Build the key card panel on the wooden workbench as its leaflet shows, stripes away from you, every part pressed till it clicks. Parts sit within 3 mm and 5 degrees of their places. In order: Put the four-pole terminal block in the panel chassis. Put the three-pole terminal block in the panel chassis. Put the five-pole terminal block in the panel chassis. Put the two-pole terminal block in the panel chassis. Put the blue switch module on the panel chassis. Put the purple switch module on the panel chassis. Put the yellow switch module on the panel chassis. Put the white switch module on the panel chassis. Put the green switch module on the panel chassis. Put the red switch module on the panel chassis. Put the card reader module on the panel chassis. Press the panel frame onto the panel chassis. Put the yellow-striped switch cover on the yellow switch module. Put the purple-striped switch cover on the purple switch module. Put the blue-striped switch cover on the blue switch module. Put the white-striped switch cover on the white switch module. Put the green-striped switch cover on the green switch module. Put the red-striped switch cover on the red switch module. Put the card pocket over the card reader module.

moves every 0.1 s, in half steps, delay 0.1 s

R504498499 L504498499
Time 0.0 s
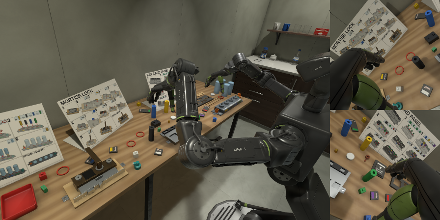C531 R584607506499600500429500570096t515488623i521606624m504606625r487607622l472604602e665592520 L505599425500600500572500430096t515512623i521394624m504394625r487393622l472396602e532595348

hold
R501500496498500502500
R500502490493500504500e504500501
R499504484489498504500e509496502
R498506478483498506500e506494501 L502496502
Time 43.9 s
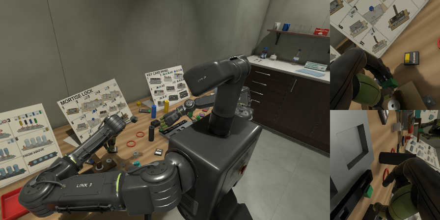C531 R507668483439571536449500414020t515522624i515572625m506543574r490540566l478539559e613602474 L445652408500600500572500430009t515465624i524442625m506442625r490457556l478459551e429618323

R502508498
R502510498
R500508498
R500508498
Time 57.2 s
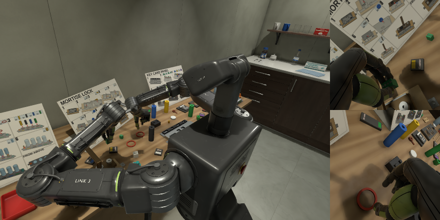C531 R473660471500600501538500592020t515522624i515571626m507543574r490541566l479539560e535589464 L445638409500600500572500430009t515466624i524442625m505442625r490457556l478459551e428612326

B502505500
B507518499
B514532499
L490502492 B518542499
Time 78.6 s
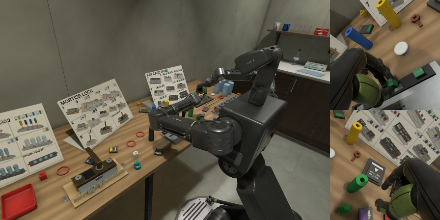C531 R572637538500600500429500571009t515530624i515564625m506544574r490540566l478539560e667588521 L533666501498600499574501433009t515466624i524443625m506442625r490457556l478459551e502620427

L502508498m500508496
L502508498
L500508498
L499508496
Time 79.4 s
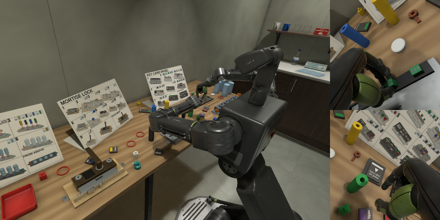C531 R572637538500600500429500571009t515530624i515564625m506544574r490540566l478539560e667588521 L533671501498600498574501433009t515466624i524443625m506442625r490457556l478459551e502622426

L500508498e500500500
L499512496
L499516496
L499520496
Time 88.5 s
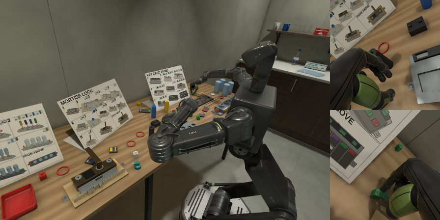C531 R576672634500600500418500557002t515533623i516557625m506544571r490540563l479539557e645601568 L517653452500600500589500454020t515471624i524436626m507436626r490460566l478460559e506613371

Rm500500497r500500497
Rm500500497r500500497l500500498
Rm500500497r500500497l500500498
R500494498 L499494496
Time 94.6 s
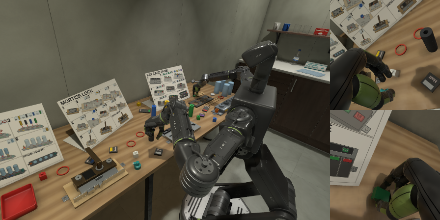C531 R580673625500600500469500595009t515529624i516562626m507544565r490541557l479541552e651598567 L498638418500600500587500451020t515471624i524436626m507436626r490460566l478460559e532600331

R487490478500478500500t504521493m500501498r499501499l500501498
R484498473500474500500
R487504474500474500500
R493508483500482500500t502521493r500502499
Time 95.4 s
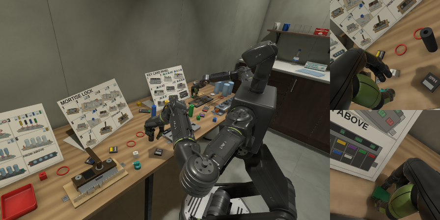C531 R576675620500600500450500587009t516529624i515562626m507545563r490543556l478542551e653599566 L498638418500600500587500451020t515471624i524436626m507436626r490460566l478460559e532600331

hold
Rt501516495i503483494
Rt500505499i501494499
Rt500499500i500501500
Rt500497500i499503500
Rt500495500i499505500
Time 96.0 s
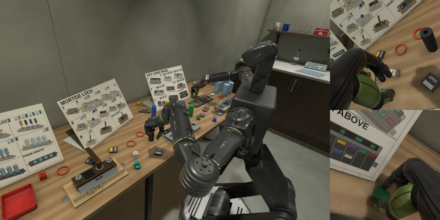C531 R576674620500600500450500587012t516527624i515564626m507545563r490543556l478542551e653599566 L498638418500600500587500451020t515471624i524436626m507436626r490460566l478460559e532600331

Rt500489500i500513499m500499505r500498504l500499504
Rt499493500i500510499m500499504r500499504l500499503
Rt499497500i500506499m500499508r500498507l501498505
Rm500500506l500500503
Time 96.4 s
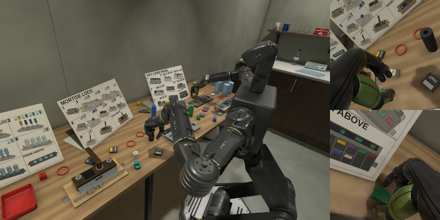C531 R576674620500600500450500587026t516518624i515575625m507544567r490542559l478541554e653599566 L498638418500600500587500451020t515471624i524436626m507436626r490460566l478460559e532600331

Ri500499500m500500506r500500503l500500503
Rr500500502l500500503
Rr500500502l500500502
hold
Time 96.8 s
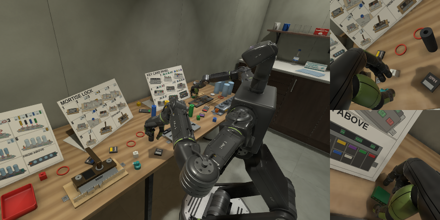C531 R576674620500600500450500587024t515519624i515574625m507543574r490541565l478540558e653599566 L498638418500600500587500451020t515471624i524436626m507436626r490460566l478460559e532600331

Rr500500502l501500501
hold
R500494500
R500478500l500499501
R500460498500498500500t499496500i500504500
R500442498502494498500
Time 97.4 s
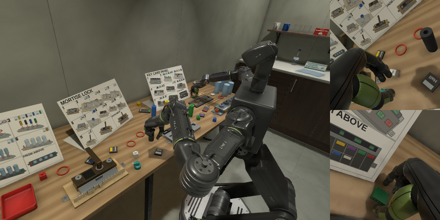C531 R576671620500600500450500587025t515519624i515574625m507543574r490541566l479539560e654598566 L498638418500600500587500451020t515471624i524436626m507436626r490460566l478460559e532600331

R500436498503486495500t500497500
R499450496508468488500
R499470494515452483500
R499482494521444482500
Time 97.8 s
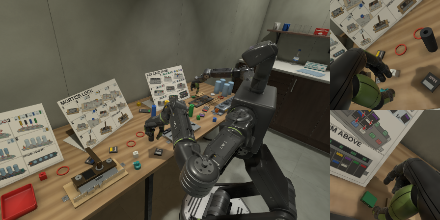C531 R576660620507600505435500576030t515516624i515578625m507543574r490541566l479539560e657597565 L498638418500600500587500451020t515471624i524436626m507436626r490460566l478460559e532600331

R501486494523442481500
R500488492525442485500
R500488492526442489500
R505490493527442491500
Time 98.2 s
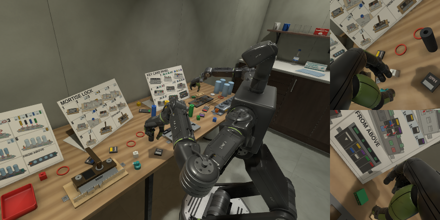C531 R576658619512595528409500541030t515516624i515578625m507543574r490541566l479539560e661598564 L498638418500600500587500451020t515471624i524436626m507436626r490460566l478460559e532600331

R505490493527442492500
R505492493530442496500
R505492493529442500500
R507496494527444503500
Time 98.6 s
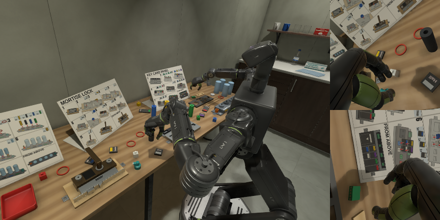C531 R576656619499586550400500498030t515516624i515578625m507543574r490541566l479539560e667600562 L498638418500600500587500451020t515471624i524436626m507436626r490460566l478460559e532600331

R507498496526448505500
R506506499522452508500
R506518499520456508500
R506526499518466507500
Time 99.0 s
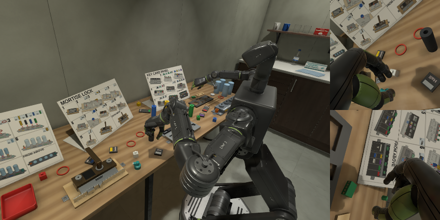C531 R577656618474576560408500461030t515516624i515578625m507543574r490541566l479539560e671601560 L498638418500600500587500451020t515471624i524436626m507436626r490460566l478460559e532600331

R502532500509482504500
R500530500502494502500
R500516498
hold
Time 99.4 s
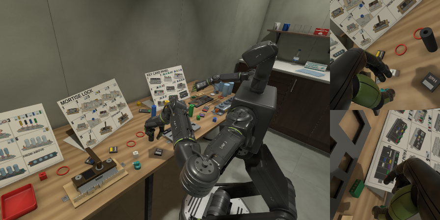C531 R577663619465571561413500450030t515516624i515578625m507543574r490541566l479539560e670601561 L498638418500600500587500451020t515471624i524436626m507436626r490460566l478460559e532600331

hold
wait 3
R498496500
hold
hold
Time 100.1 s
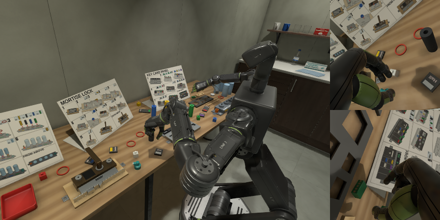C531 R577663619465571561413500450030t515516624i515578625m507543574r490541566l479539560e670601561 L498638418500600500587500451020t515471624i524436626m507436626r490460566l478460559e532600331

hold
R502510498502502500500
R503524495502504502500
R503532493502506502500
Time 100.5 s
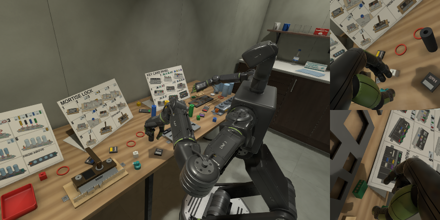C531 R577666618466571562413500451030t515516624i515578625m507543574r490541566l479539560e669601561 L498638418500600500587500451020t515471624i524436626m507436626r490460566l478460559e532600331

R501536496500506500500
R502536498
R502530500
R502522498502500500500
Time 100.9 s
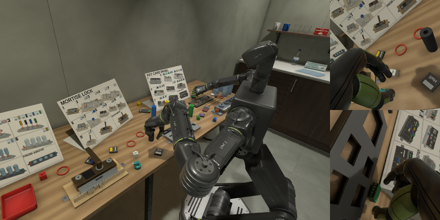C531 R577673618467571562412500453030t515516624i515578625m507543574r490541566l479539560e667602562 L498638418500600500587500451020t515471624i524436626m507436626r490460566l478460559e532600331

R500514500
hold
hold
hold
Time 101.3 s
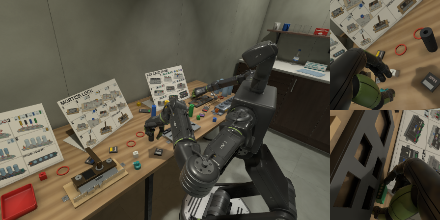C531 R577676618467570563411500453030t515516624i515578625m507543574r490541566l479539560e666602562 L498638418500600500587500451020t515471624i524436626m507436626r490460566l478460559e532600331

R502498498t500513500i500488500
hold
Rt500511500i501489500
Rt501505499i501495499r500500499l500500499
Rt501511497i502489497m500500497r500500497l501500497
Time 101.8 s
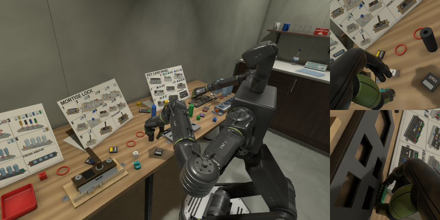C531 R577675618467570563411500453016t515525625i515569626m507543574r490541566l478539560e666602562 L498638418500600500587500451020t515471624i524436626m507436626r490460566l478460559e532600331

Rt502518494i503483494
Ri502482495m500500497r500500497l501501497
Rt501519495i502481495m500500497r500500497l501500497
Rm500500497r500500497l500500498
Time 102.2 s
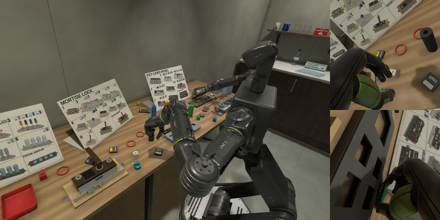C531 R577676618467570563411500453014t515527624i515568625m507543570r490540562l479540556e666602562 L498638418500600500587500451020t515471624i524436626m507436626r490460566l478460559e532600331

Rm500500497r500500497l500500498
hold
R500488498t502519494i503481494m500500497r500501497l500501498
R498470498
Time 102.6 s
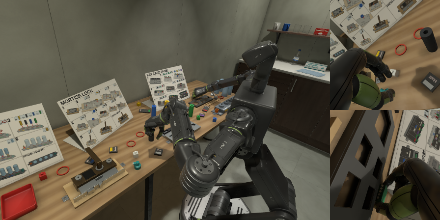C531 R577675618467570563412500453014t515526624i515568625m507543567r490541559l479540554e667602562 L498638418500600500587500451020t515471624i524436626m507436626r490460566l478460559e532600331

R498458490493498497500m500500497r500501498l500501498
R497454474482498493500
R496460460473498485500m500501498r499501498l500501499
R497474444458496476500
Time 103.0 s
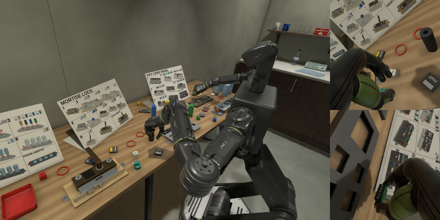C531 R577666612471579554412500452014t515527624i515568625m507544563r490542557l478541552e669601561 L498638418500600500587500451020t515471624i524436626m507436626r490460566l478460559e532600331

R494484432447496470500
R494488428445496468500t502521494i503479493m500501500r500501499
R491492426444496466500
R491494426444496466500
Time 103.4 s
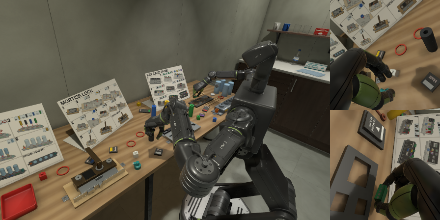C531 R577665596491598516414501449015t515526624i515567625m507545563r490543556l478542551e661599564 L498638418500600500587500451020t515471624i524436626m507436626r490460566l478460559e532600331

R493494424444494466500
R493496424444494466500
R491500424446494466500
R493502426446494464500e427504513
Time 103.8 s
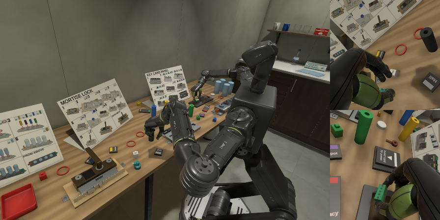C531 R576665578516595475416500445015t515526624i515567625m507545563r490543556l478542551e647599568 L498638418500600500587500451020t515471624i524436626m507436626r490460566l478460559e532600331

R493506426448496466500
R492514432453496469500
R497522444462496473500e451542498
R500530467478498484500e473544495
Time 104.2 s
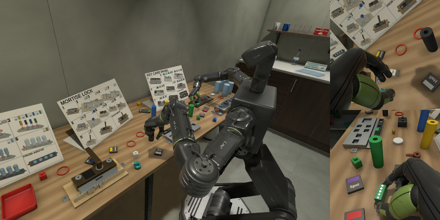C531 R575667562539574445418500443015t515526624i515567625m507545563r490543556l478542551e633605568 L497638418500600500587500451020t515471624i524436626m507436626r490460566l478460559e532600331

R502532487491500494500e487534495
R501516496
hold
R500498500
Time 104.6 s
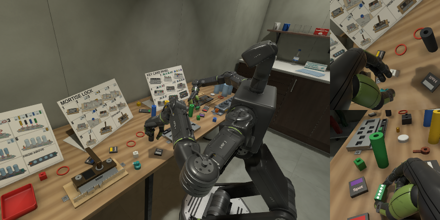C531 R575671560541570442418500443015t515526624i515567625m507545563r490543556l478542551e631609568 L498638418500600500587500451020t515471624i524436626m507436626r490460566l478460559e532600331

hold
hold
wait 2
R504498499
hold
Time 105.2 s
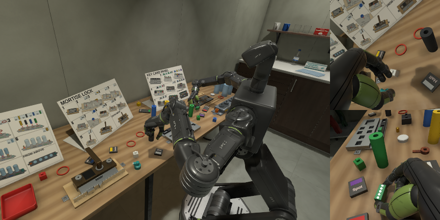C531 R575671560541571442418500443015t515526624i515567625m507545563r490543556l478542551e631609568 L497638418500600500587500451020t515471624i524436626m507436626r490460566l478460559e532600331

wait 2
R502500498
R502502498
R502504498500498500500
R502504498e504512497
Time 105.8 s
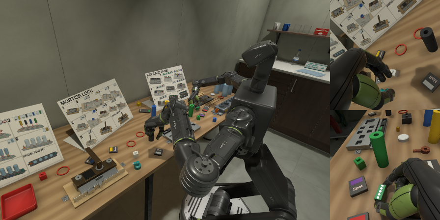C531 R575672560541571442418500442015t515526624i515567625m507545563r490543556l478542551e631610568 L497638418500600500587500451020t515471624i524436626m507436626r490460566l478460559e532600331

R502504500
R502504500
R500504498
R500504500
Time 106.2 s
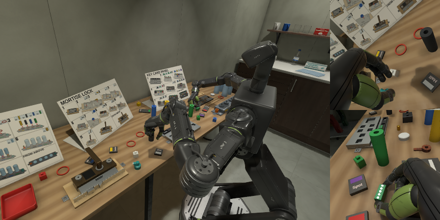C531 R575674560541570442419500442015t515526624i515567625m507545563r490543556l478542551e631612568 L498638418500600500587500451020t515471624i524436626m507436626r490460566l478460559e532600331

R500504500
R502504498
R502504498
R502498500
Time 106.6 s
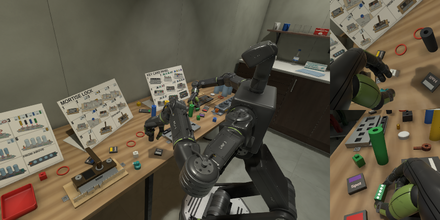C531 R575675560541570442419500442015t515526624i515567625m507545563r490543556l478542551e631612567 L497638418500600500587500451020t515471624i524436626m507436626r490460566l478460559e532600331

hold
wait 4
Rt501520494i503481494
Rt500510498i501491498
Rt500499500i500501500
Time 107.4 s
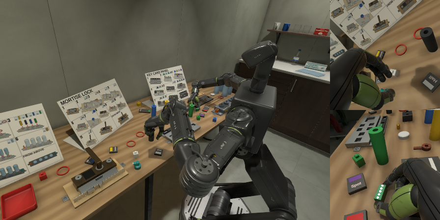C531 R575675560541571442419500442015t515526624i515567625m507545563r490543556l478542551e631612567 L497638418500600500587500451020t515471624i524436626m507436626r490460566l478460559e532600331

Rt500498500i500502500
Rt500496500i500504500
Rt500490500i500510500m500499503r500499502l500499502
Rm500499506r500499504l501497503
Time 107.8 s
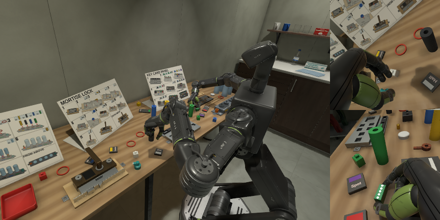C531 R575675560541571442419500442023t515521624i515573625m507545564r490542556l478541552e631612567 L497638418500600500587500451020t515471624i524436626m507436626r490460566l478460559e532600331

Rt500494500i500505500r500497505l501498505
Rm499500506r500499506l500499503
Rm499500505l500500502
Rm500499504r500501503l500500502
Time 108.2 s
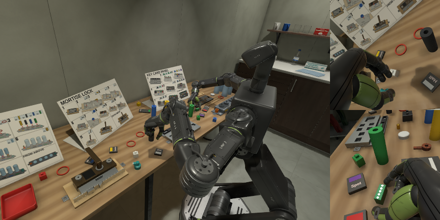C531 R575675560541571442419500442031t515515624i515578625m506544572r490540563l478539556e631612567 L497638418500600500587500451020t515471624i524436626m507436626r490460566l478460559e532600331

Rm500500503r500500502
Rr500500502l501500502
Rm500500501l501500502
hold
Rl500500501 Lt500501501i500499500m500498500
R502486498 L508502509500504500500t500507501i500493500m500493500
R502468498t500501500i501499500 L518510527500510500500t500507500
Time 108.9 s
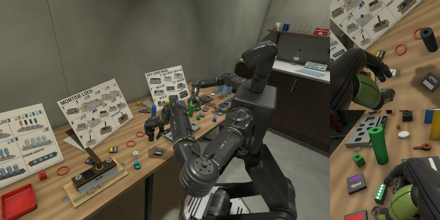C531 R575674560541570442419500442031t515515624i515578625m506543574r490541566l479539559e631612568 L498638418500600500587500451022t515472624i524435626m507435626r490460566l478460559e531600332

R502450500t500505500i501495500 L530520549500518500500
R500434500t500505500i500495500 L540528567500526500500
R500434500t500505500i500495500 L546534578500530500500
R502446498t500501500i500499500 L547534582502530500500
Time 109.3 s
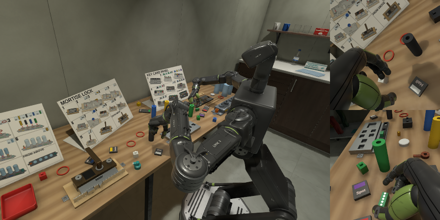C531 R575663560541571442419500442025t515519624i515574625m506543574r490541566l479539560e635607568 L504643431500600500578500438034t515478624i524429626m507429626r490460566l478460559e522605341

R502466498t500505499i500494499m500500499l500500499 L547532580502530500500
R502486500t499500500i500499500m499500500l501500500 L543530571500528500500e458526564
R502496498t501508499i501492499m500500499r500500499l500500499 L536524558500522500500
Rt500500501i500501500m500500501r500499500l500500501 L525514542502516500500
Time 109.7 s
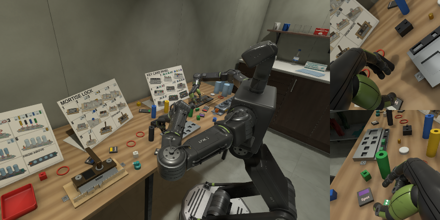C531 R575657560541571442419500442020t515522624i515571625m506543574r490541566l479539559e636606568 L514651448500600499563499422034t515478624i524429626m507429626r490460566l478460559e512611356

Rt500507499i500493499m500500499r500500499l500500499 L515508522502510500500
Rt499497501i499503501m500500501r500500501l500500501 L507502507
Rt500498500
hold
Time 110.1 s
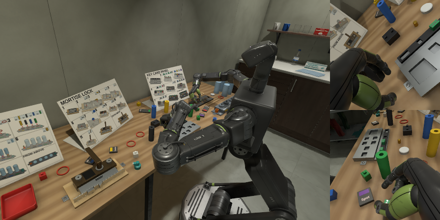C531 R575657560541571442419500442016t515525624i515568625m506543574r490540566l478539559e636606568 L517653453500600500558500419034t515478624i524429626m507429626r490460566l478460559e511613359

Ri500502500
Rt500499500
Rl501500500
hold
R499496496
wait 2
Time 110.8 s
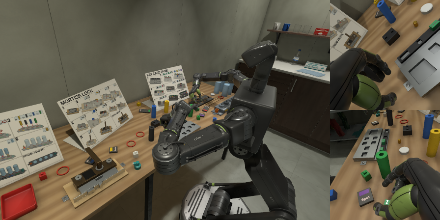C531 R575657560541571442419500442020t515522624i515571626m506543575r490540566l479539560e636606568 L517653453500600500558500419034t515478624i524429626m507429626r490460566l478460559e511613359

hold
B500497500
B501490500
B501480500
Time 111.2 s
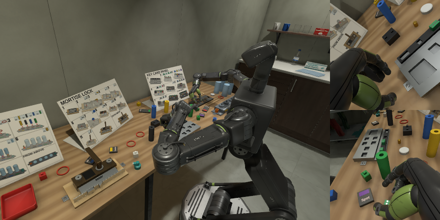C531 R576657561541571443419500442020t515522624i515571626m506543575r490540566l479539560e637606570 L517653454500600500558500419034t515478624i524429626m507429626r490460566l478460559e512613360

B501469500
R506502507 B502460500
B503453500
L502498502 B503448500
